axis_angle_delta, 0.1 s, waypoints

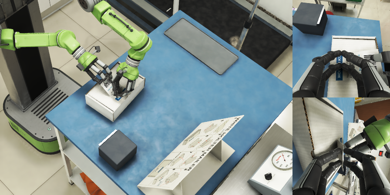R 496 6 118, 91 4 -42, 42 2 91, 3, tips 19 -6 147, 18 13 145, -18 12 146, -18 -6 147. L 577 -3 101, 3 -57 -82, -100 -5 -1, 0, tips 19 7 146, 18 -6 146, -18 -5 145, -18 8 145. Base. Camera 1182 -739 1581, -29 45 -84, 78 62 7

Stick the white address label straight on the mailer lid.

right position: 0.2 0.0 0.0; rotation: -0.22 0.98 0.02 0.6; gripper: 0.2; thumb: 0.1 0.1 -0.1; index: 0.0 -0.1 0.0; middle: 0.0 -0.1 0.0; ring: 0.0 0.1 -0.1
left position: -0.2 0.1 -1.0; rotation: 0.60 0.51 -0.61 0.6; thumb: 0.0 -0.2 -0.1; index: 0.0 0.4 -0.2; middle: 0.0 0.2 -0.1; ring: 0.0 -0.5 0.0
base: 0.0 -0.1 0.0
